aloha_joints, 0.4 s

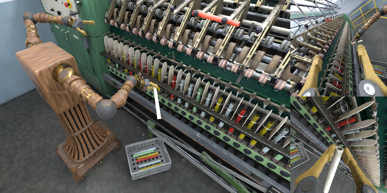R joints 116 95 52 123 30 51 17, 474 -501 937, 77 -27 -58, 26 -70 66, 20. L joints 146 60 51 128 31 -17 65, 394 69 1237, 27 -96 -7, -91 -23 -34, 100. Torso joints 362. Camera -194 -1046 1683, 52 49 -70, 68 -74 -2
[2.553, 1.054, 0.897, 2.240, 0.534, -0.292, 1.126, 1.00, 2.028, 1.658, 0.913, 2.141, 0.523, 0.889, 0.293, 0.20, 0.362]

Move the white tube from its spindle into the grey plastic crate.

[2.553, 1.054, 0.896, 2.240, 0.534, -0.292, 1.126, 1.00, 1.979, 1.707, 0.891, 2.194, 0.588, 1.054, -0.005, 0.00, 0.362]
